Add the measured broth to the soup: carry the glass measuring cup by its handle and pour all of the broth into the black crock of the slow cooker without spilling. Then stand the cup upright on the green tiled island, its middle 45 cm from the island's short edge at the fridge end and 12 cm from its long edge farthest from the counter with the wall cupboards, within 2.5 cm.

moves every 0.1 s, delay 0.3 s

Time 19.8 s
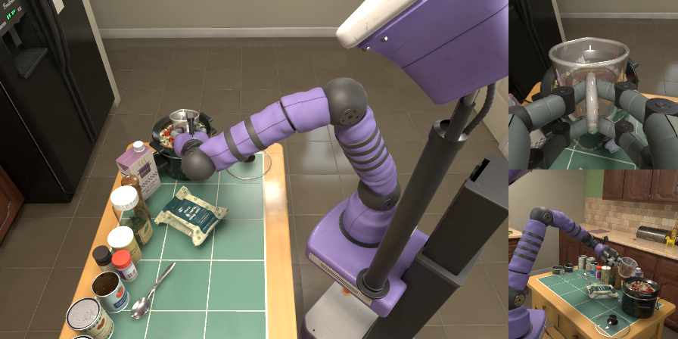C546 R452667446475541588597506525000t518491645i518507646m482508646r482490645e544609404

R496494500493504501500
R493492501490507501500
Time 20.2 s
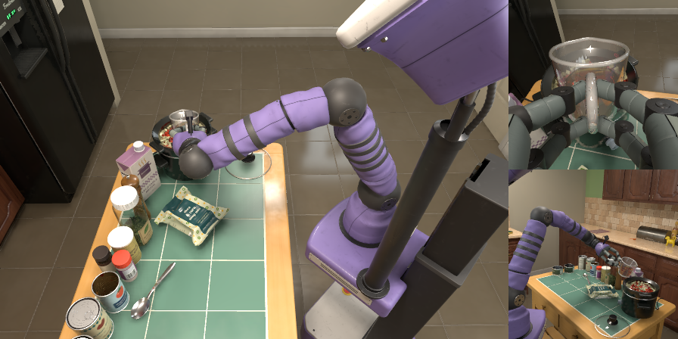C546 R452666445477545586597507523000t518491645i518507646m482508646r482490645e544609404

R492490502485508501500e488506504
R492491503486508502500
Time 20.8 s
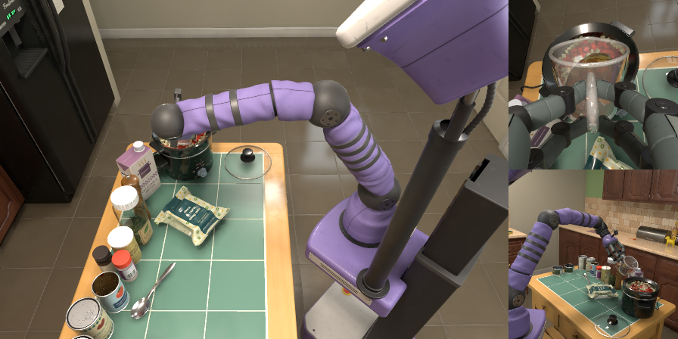C546 R446662446490570570599514501000t518491645i518507646m482508646r482490645e537612407

R496495506490506503500i499461471m499460472r499540472
R496496506490506503500i499461471m499460472r499540472
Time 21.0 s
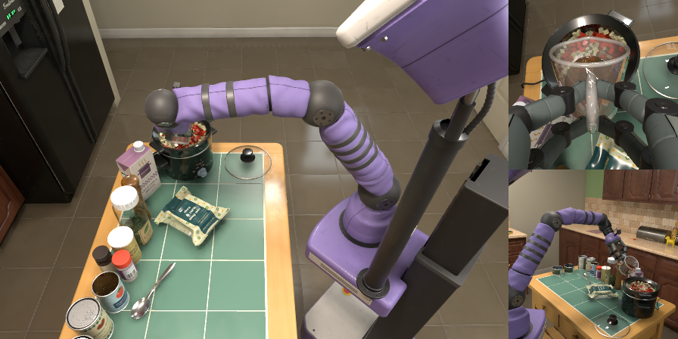C546 R445661447492576564599515494000t518491645i518507646m482508646r482490645e534614409

R496497506491505503500i499461471m499460472r499540472
R497497506491505503500i499461471m499460472r499540472e494506516
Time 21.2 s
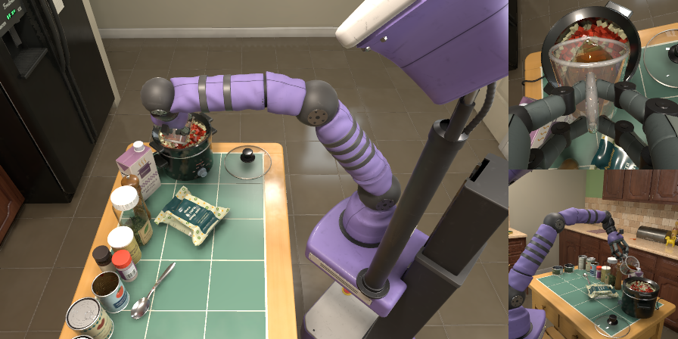C546 R444660448493581558598517489000t518491645i518507646m482508646r482490645e532615412

R497497507491506504500i499461471m499460472r499540472e494505520
R498498509491506504500i499461471m499460472r499540472e496504519
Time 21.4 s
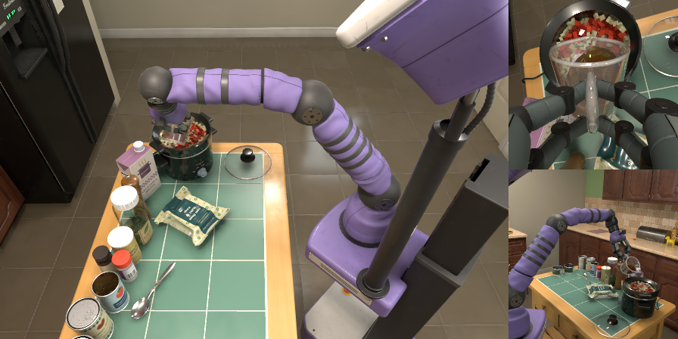C546 R443660449494585552597518483000t518491645i518507646m482508646r482490645e530617414

R499498507491505504500i499461471m499460472r499540472e497503517
R499498507491506504500i499461471m499460472r499540472e499503517
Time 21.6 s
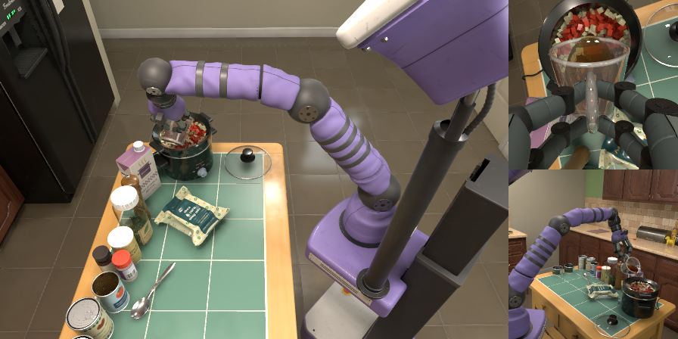C546 R442660450494589545596519478000t518491645i518507646m482508646r482490645e528618417

R499499508491506505500i499461471m499460472r499540472e500501518
R500499508491505505500i499461471m499460472r499540472e503501518
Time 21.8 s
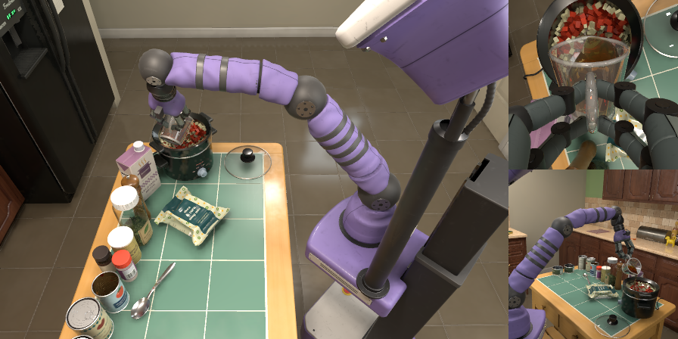C546 R441659452493592539594519472000t518491645i518507646m482508646r482490645e527619422

R500499508491505505500i499461471m498460472r499540472e504501518
R500499508491506505500i498461472m498460472r498540472e505500518
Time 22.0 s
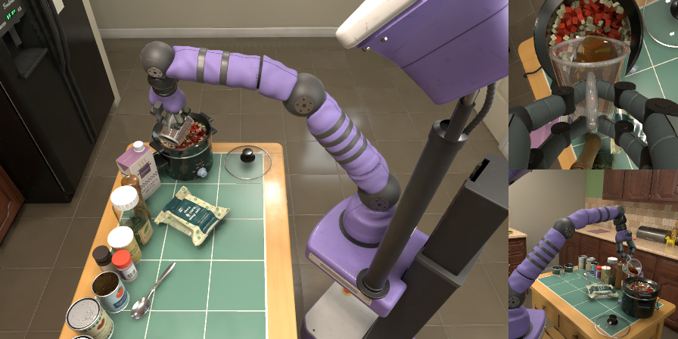C546 R441659453492593535592520468000t518491645i518507646m482508646r482490645e527620426

R501499508491506505500i498461472m498460472r498540472e506499518
R502497509491506506500i498462472m498460472r498540472e508498517
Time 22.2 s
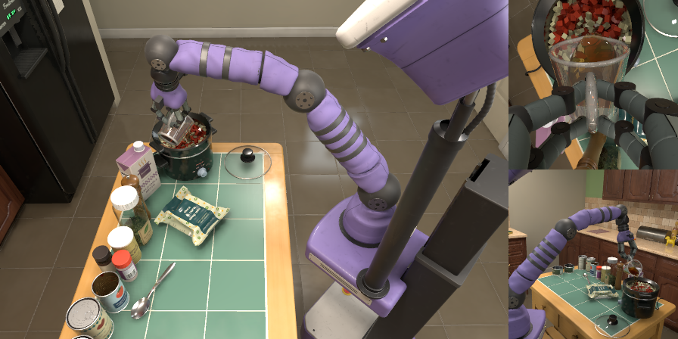C546 R441660455490595528590521462000t518491645i518507646m482508646r482490646e528620430

R502496509491506506500i498462472m498460472r498540472e510498517
R503495509491506506500i498462472m498460472r498541472e511497518
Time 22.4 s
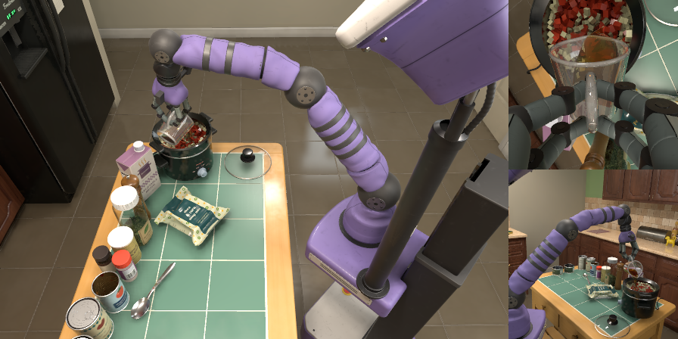C546 R441660457487597520587521455000t518491645i518507646m482508646r482490646e529620434

R503495509491506507500i498462472m498460472r498541472e513496519
R504494510490506507500i498462472m498460472r498541472e516496518
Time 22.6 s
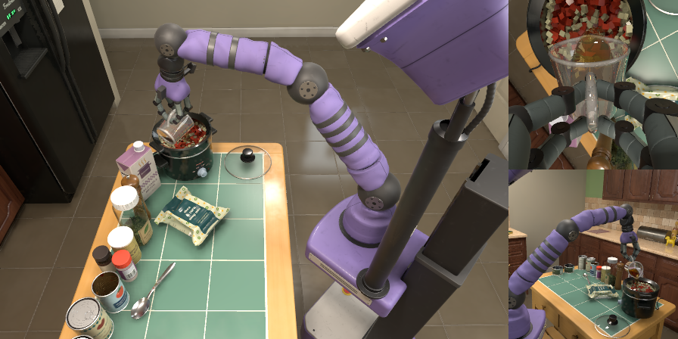C546 R441659459483598514584522450000t518491645i518507646m482508646r482490646e531620438

R505494510490506508500i498462472m498460472r498541472e519495518
R506495510490507509500t502526483i498462471m498460471r498541471e523494518
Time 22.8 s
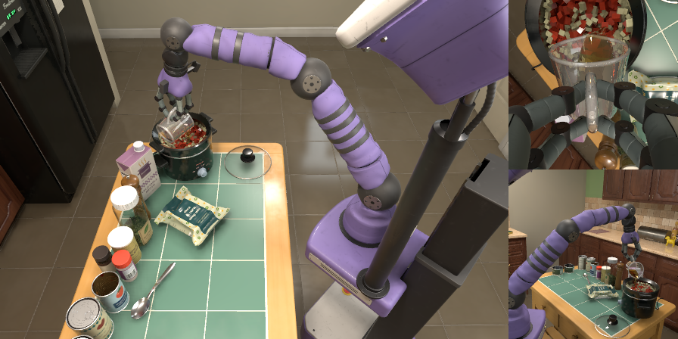C546 R441659461479597508580522444000t518491645i518507646m482508646r482490646e533619442

R507496511490508509500i498462471m498460471r498541471e525494518
R507497511490508509500i498462472m498460471r498541471e527495520
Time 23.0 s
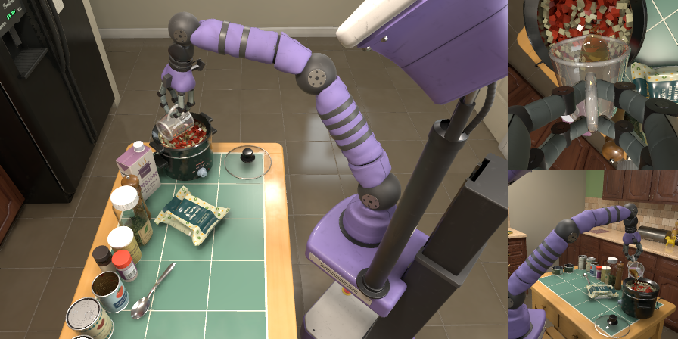C546 R442658463474597502576522439000t518491645i518507646m482508646r482490646e536618446

R508498510490507510500i498462472m498460471r498541471e529496521
R508498508492506509500t501526484i498462472m498460471r498541471e527498519
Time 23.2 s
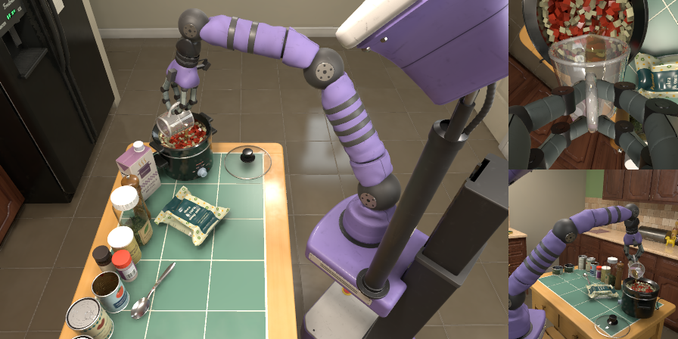C546 R443657465468595496571522433000t518491645i518506646m482508646r482490646e541617450

R506498506494505507500i498462472m498460471r498541471e520499514
Ri498462472m498460471r498541471e511500508
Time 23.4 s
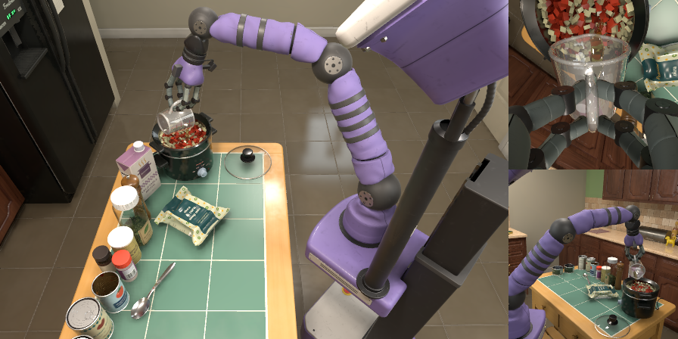C546 R444657467461592491565521427000t519491645i518507646m482508646r482490646e547616454

R501499501i498462472m498460472r498541471
R501499500499500500500i498462472m498460472r498541471
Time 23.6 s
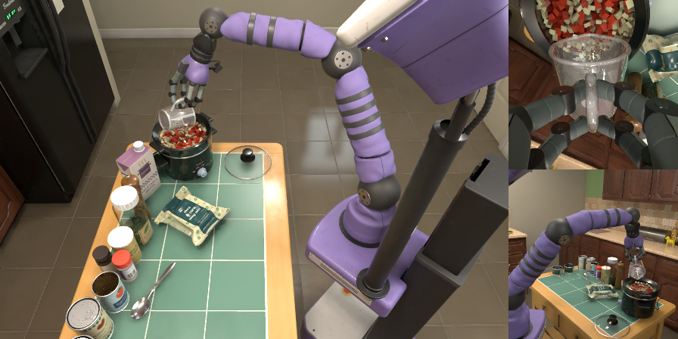C546 R446656469454588488561521423000t519491645i518507646m482508646r482490646e553616458

Ri498462472m498460471r498541471
Ri498462472m498460471r498541471
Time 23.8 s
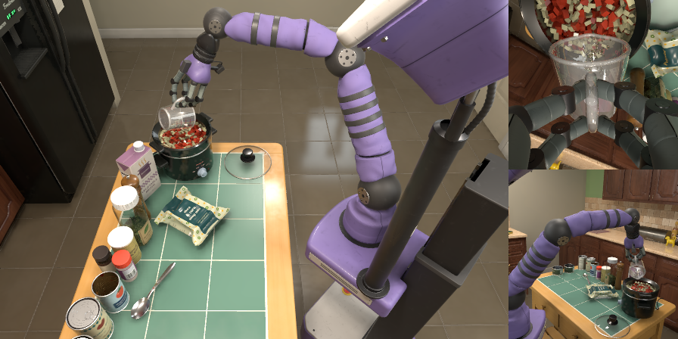C546 R446656469453587487559521422000t519491645i518506646m482508646r482490646e556615460

R500499499i498462472m498460471r498541471
Ri498462472m498460471r498541471
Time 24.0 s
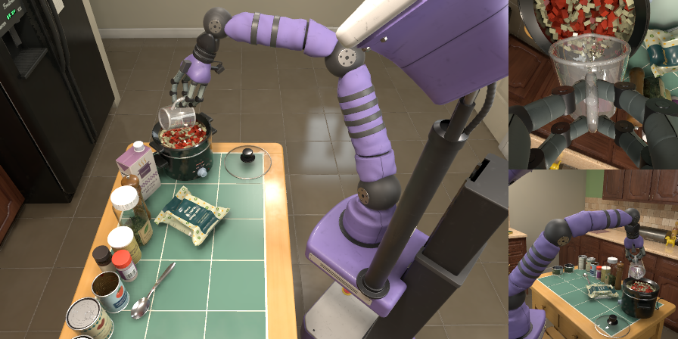C546 R446656469453587487559520422000t519491645i518506646m482508646r482490646e556616461

Ri498462472m498460471r498541471
Ri498462472m498460471r498541471
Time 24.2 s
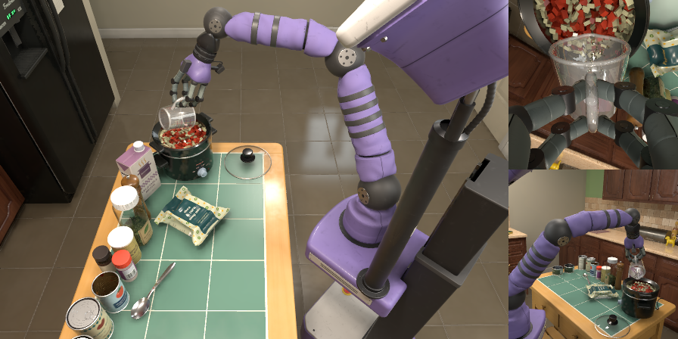C546 R446656469453587487559520422000t519491645i518506646m482508646r482490646e556616461

Ri498462472m498460471r498541471
Ri498462472m498460471r498541471
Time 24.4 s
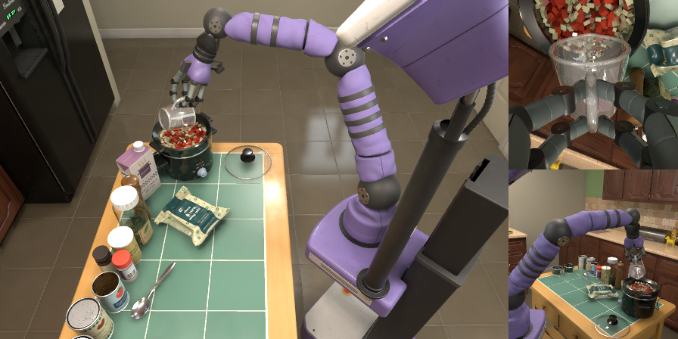C546 R446656469453587487559520422000t519491645i518506646m482508646r482490646e556616461

Ri498462472m498460471r498541471
Ri498462472m498460471r498541471
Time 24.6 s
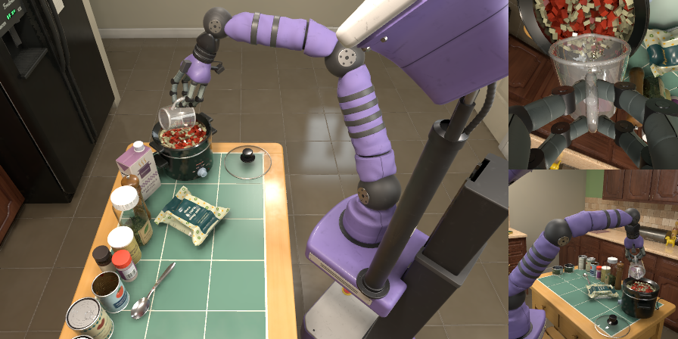C546 R446656469453587487559520422000t519491645i518506646m482508646r482490646e556616461

R500499499501499500500i498462472m498460471r498541471
R498499497503498498500i498462473m498460471r498541471e493503501
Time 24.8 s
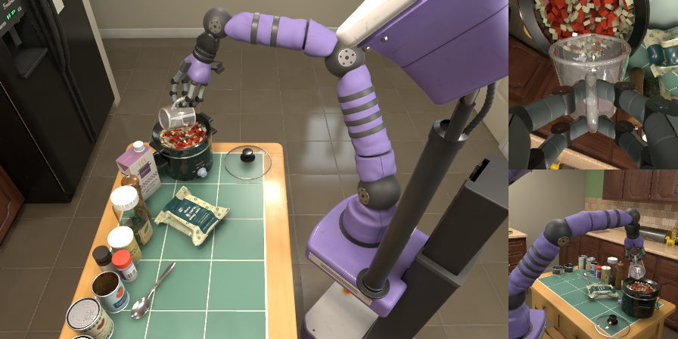C546 R446656469453587487559520422000t519491645i518506646m482508646r482490646e556616461

R496500494506496495500i498462473m498460471r498541471e485507501
R494501491509493492500i498462473m498460471r498541471e476510499
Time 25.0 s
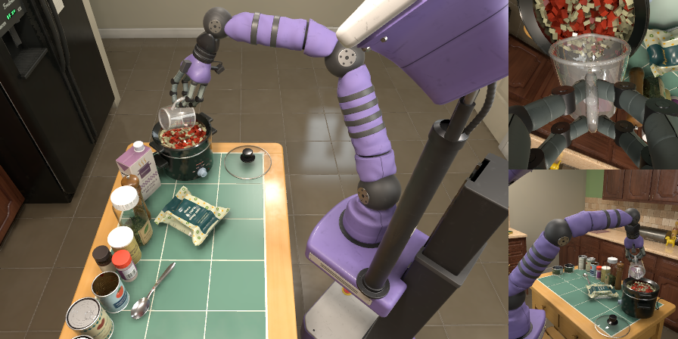C546 R446656469453587487559520422000t519491645i518506646m482508646r482490646e556616461

R493501488511492490500i498462472m498460471r498541470e469512494
R492501487512491489500i498462472m498460471r498541470e467511488
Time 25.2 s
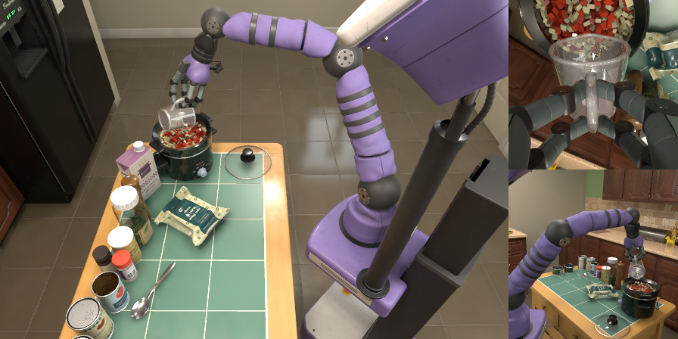C546 R445656468455589489562521424000t519491645i518507646m482508646r482490646e555616461

R493501487512491489500i498462473m498460471r498541471
R494501487512492490500i498462473m498460472r498541471
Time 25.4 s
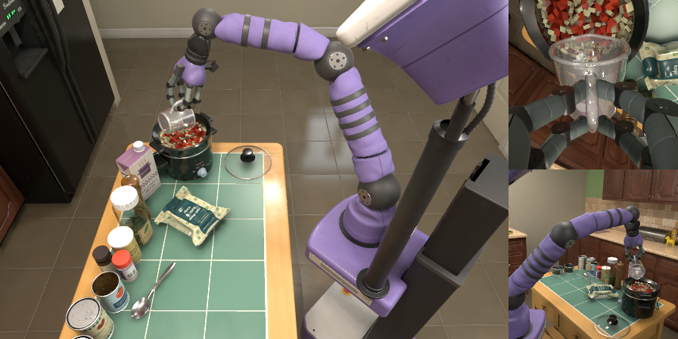C546 R444657466463592493568522430000t519491645i518507646m482508646r482490646e550618461

R496502487513492491500i498462472m498460471r498541470
R497502486514491491500i498462472m498460471r498541470
